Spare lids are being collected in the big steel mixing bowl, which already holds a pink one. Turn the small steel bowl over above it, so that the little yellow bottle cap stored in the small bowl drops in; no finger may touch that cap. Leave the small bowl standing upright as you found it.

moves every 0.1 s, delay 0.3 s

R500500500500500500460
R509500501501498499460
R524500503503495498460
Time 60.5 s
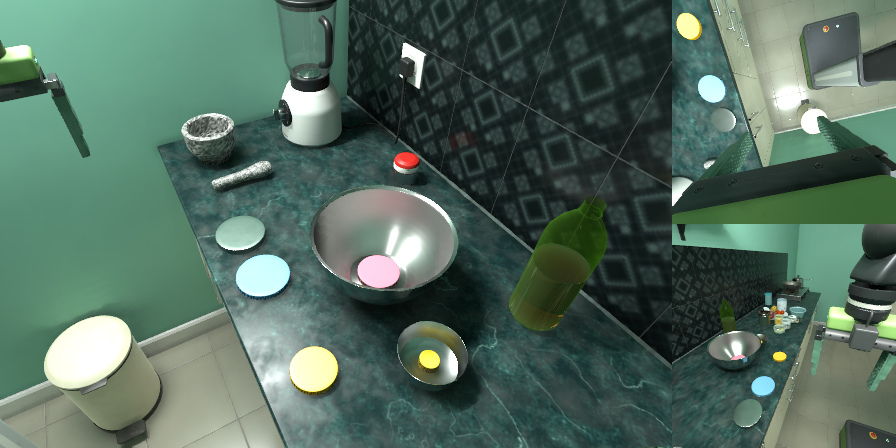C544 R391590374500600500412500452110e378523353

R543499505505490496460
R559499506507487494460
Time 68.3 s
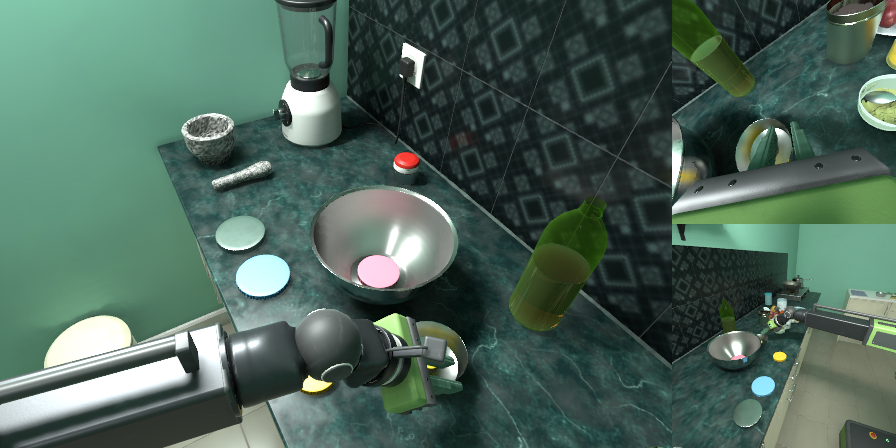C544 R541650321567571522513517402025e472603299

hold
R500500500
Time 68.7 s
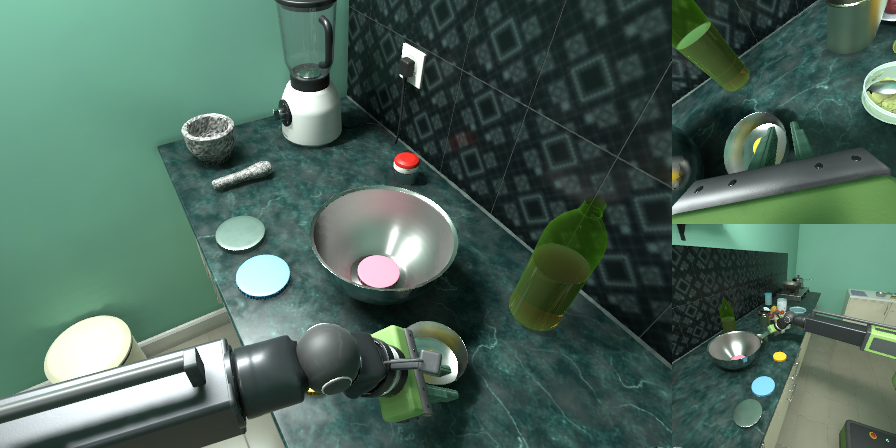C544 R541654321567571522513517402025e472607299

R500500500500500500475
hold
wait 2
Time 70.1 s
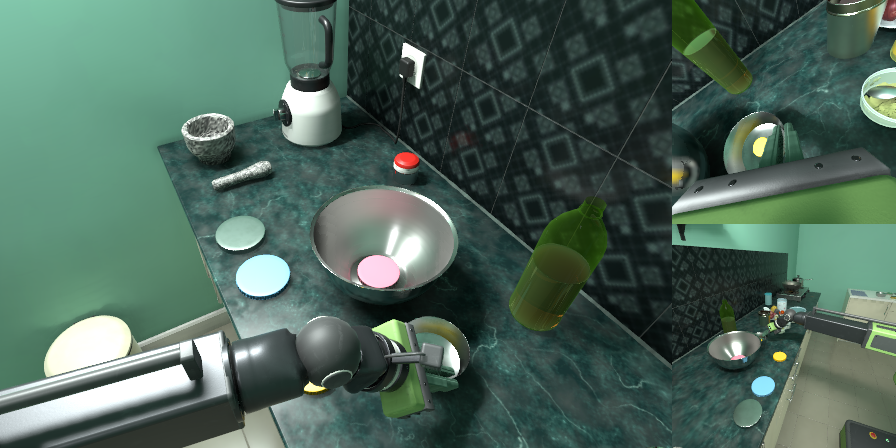C544 R541649321567571522513517402007e472601299

R500469500e500470500
R500476500e502474501
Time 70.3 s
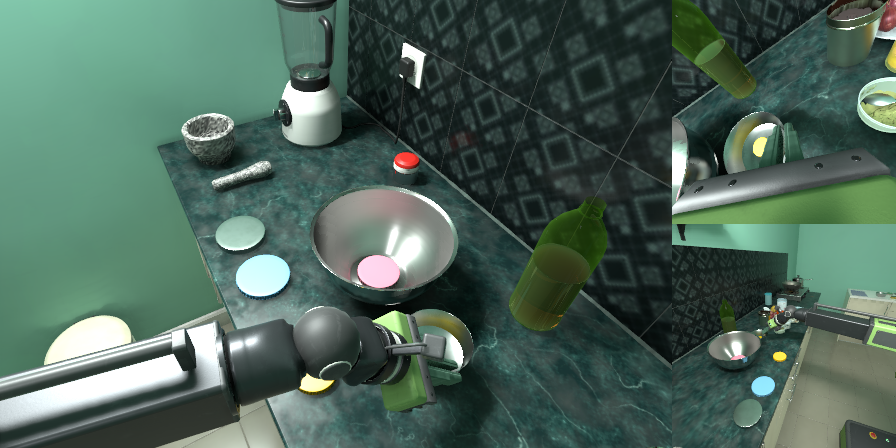C544 R541643321568570522513518402007e472596299

hold
hold
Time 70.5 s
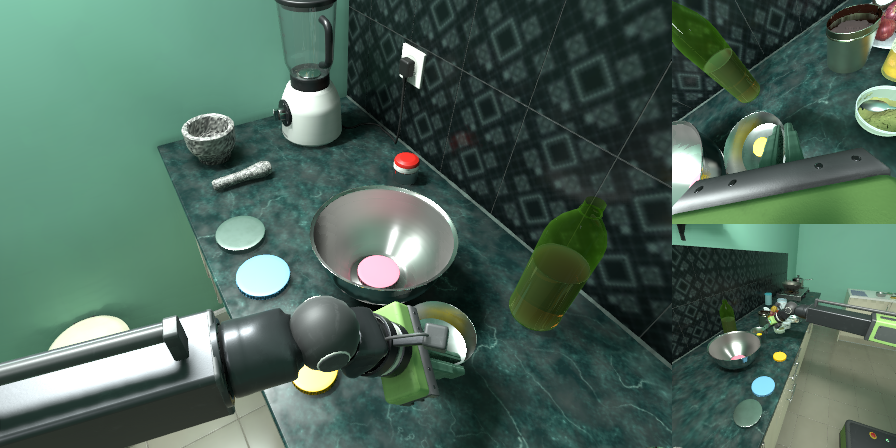C544 R541639321568570522513518402007e472594299

hold
hold
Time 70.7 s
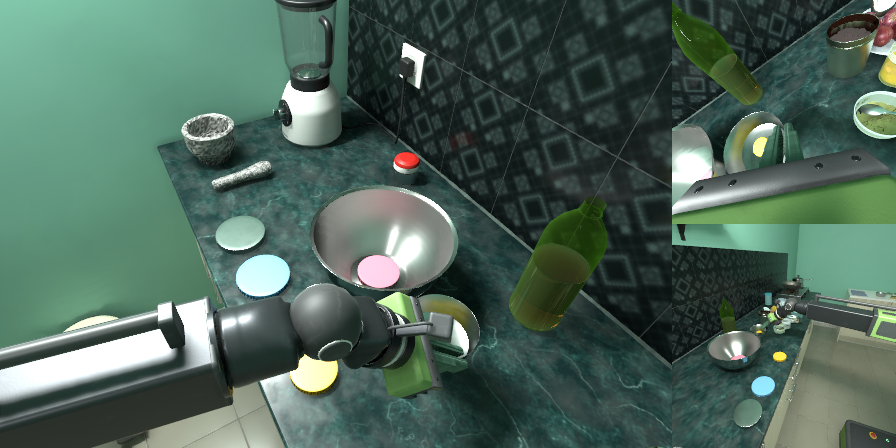C544 R541635321568570522513517402007e472589299

R501492500501499495500
R502483501501498490500
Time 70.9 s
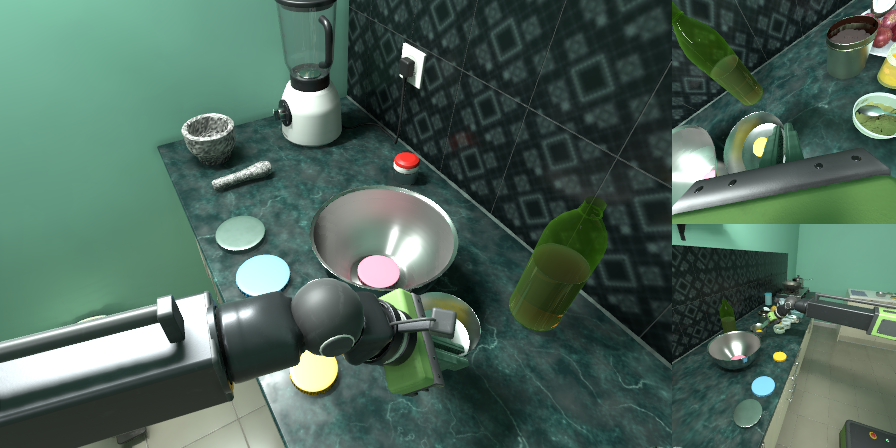C544 R541634321567571522513517402007e472587299

R504473503502497484500
R505464505502496480500
R506459509502496478500
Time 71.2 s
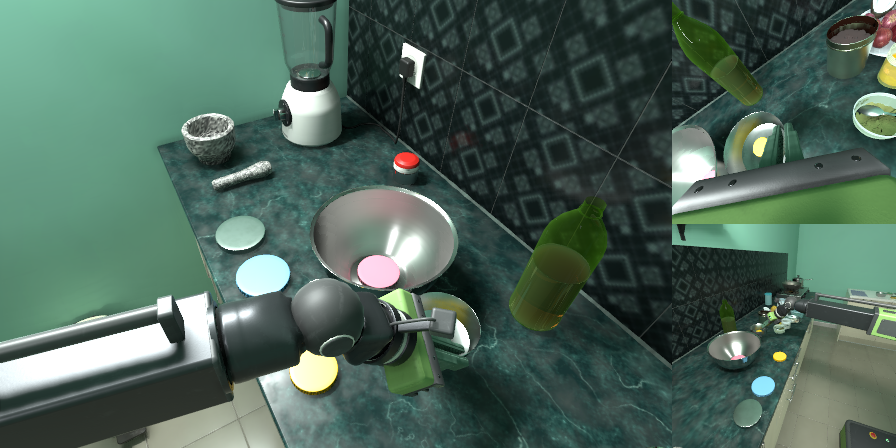C544 R541634321568570522514517402007e472587299

R505455514502495477500
R503453523501494476500
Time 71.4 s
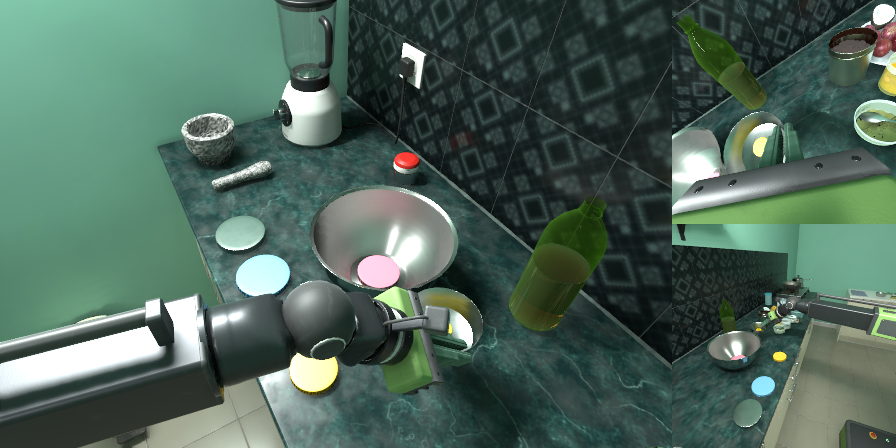C544 R542629322574563524517517403007e468587298

R500453531500493476500
R497455543499492478500
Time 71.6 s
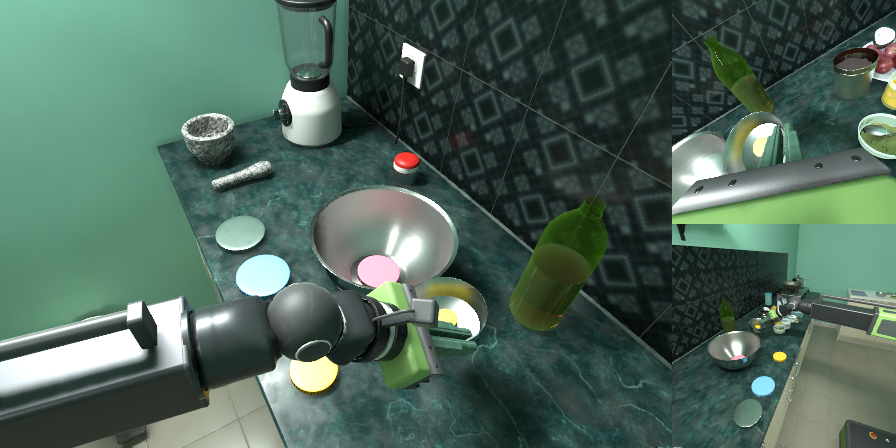C544 R543623323580553526522515404007e465587298

R493459553499491479500
R488465560498490483500
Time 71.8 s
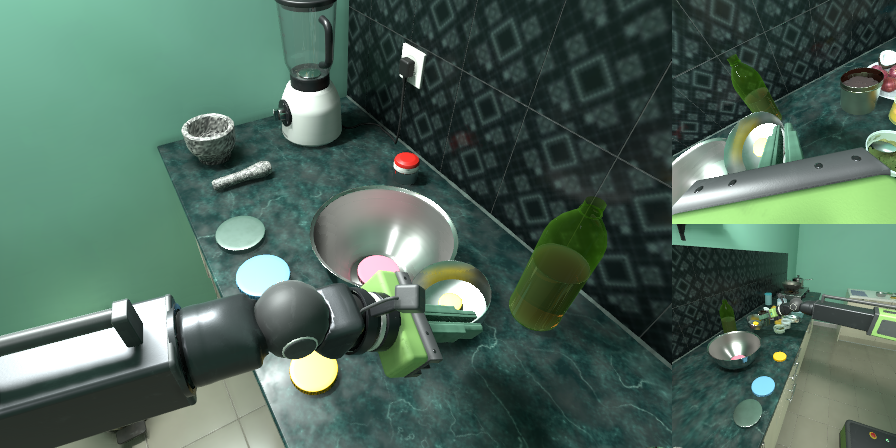C544 R544615327586543529527512404007e462587300

R484472564498490485500
R480478566498490489500
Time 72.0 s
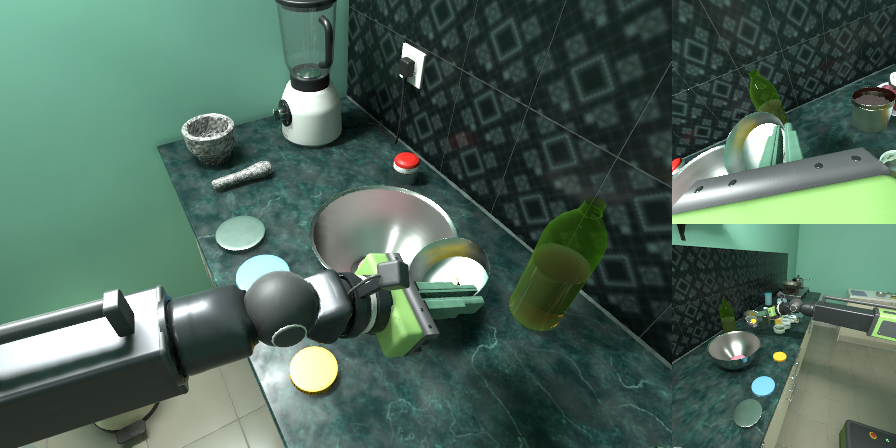C544 R543610332588535532531509405007e461587302

R477483567498490491500
R475488567498491493500
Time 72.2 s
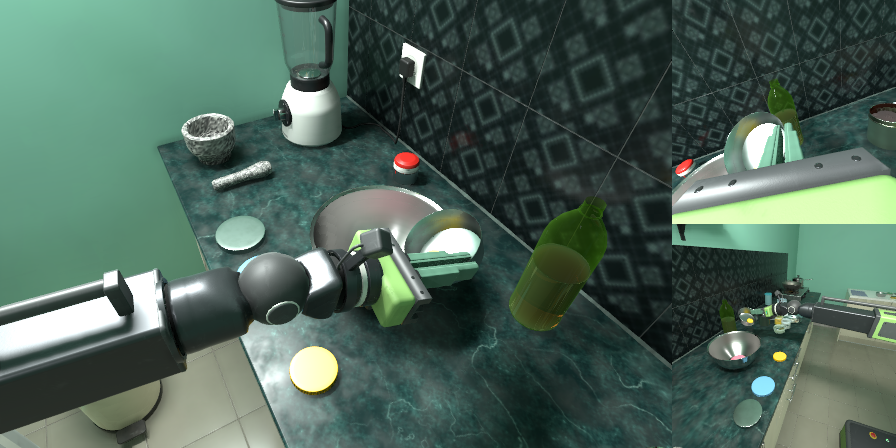C544 R542604341590526536536504407007e459587308

R473491566498491494500
R471493566498491495500
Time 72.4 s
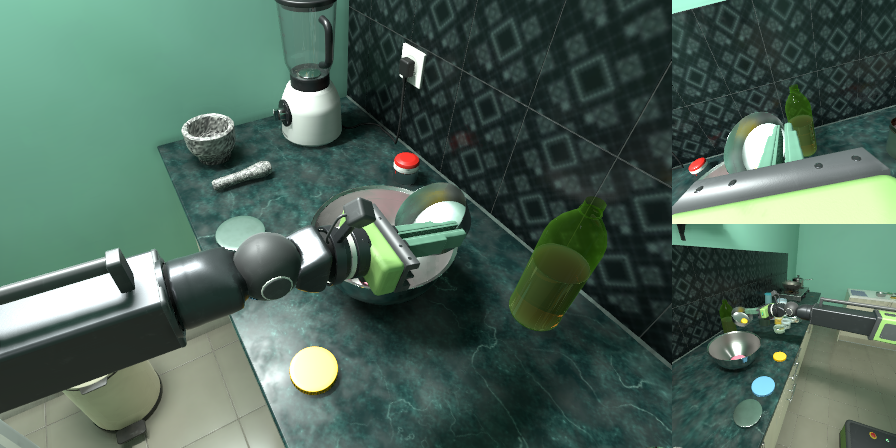C544 R539600352589520541541500409007e457587314

R469495564497491496500
R470497558497492497500
